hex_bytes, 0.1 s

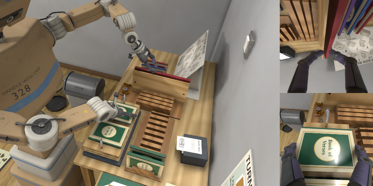R -52 819 704, 19 74 65, 96 0 -28, 126, tips 0 -86 139, 0 84 140. L 125 685 905, 60 80 6, 16 -20 97, 14, tips 0 16 146, 0 -15 146. Base. Camera 914, 4 69 72, 100 -6 0

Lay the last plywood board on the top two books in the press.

8008008008008008000008008008008008008008047F98287FD7F67F3E2D800800800800800800800800800
